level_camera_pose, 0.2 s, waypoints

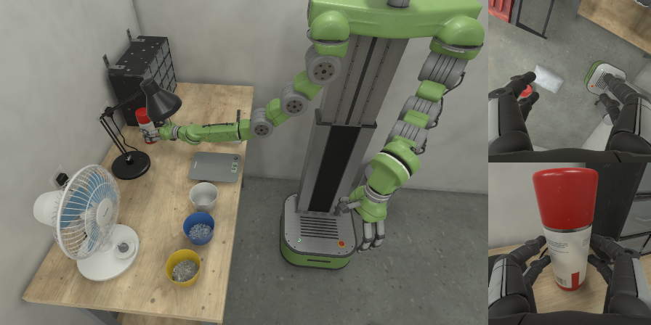R -453 888 1054, -92 15 37, 37 0 93, 65, tips 18 -43 147, 18 38 147, -18 37 147, -18 -40 147. L 301 705 411, -8 100 -3, -29 1 96, 103, tips 18 59 146, 18 -60 146, -18 -60 146, -18 60 146. Camera 968, 0 73 68, 100 0 0
R387722513408515537537500593065t500500500i500500500m500500500r500500500 L575676353492600497471501596103t500500500i500500500m500500500r500500500

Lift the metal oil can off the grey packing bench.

R387722513408516537537500593059t500510500i500503500m500502500r500500499 L572676356488599495486503599105t500501500
